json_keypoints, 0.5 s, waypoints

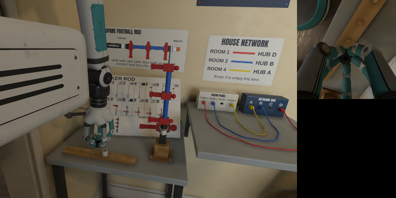R 478 104 67, 0 7 -100, 96 -26 -2, 22, tips 0 -18 146, 15 -5 146, 10 14 147, -13 18 146, -21 -7 146. Base. Camera 15 -215 422, 92 25 -31, 28 -96 5
{"arm": {"points": [478.5, 95.9, 187.1, 457.9, 109.7, 67.8, 498.1, 98.8, 66.9], "thumb": [0.0, -17.6, 146.4], "index": [15.2, -4.8, 146.0], "middle": [10.5, 13.6, 146.8], "ring": [-12.6, 17.6, 146.0], "little": [-20.6, -7.0, 146.4]}, "base": [0.0, 0.0, 0.000]}

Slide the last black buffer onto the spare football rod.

{"arm": {"points": [497.3, 70.9, 300.7, 483.8, 82.7, 181.3, 509.1, 75.8, 180.7], "thumb": [0.0, -6.6, 140.4], "index": [2.1, -0.7, 137.9], "middle": [-0.7, 0.6, 136.7], "ring": [-4.6, 5.6, 139.0], "little": [-5.5, -2.1, 138.4]}, "base": [-0.1, 0.0, 0.000]}
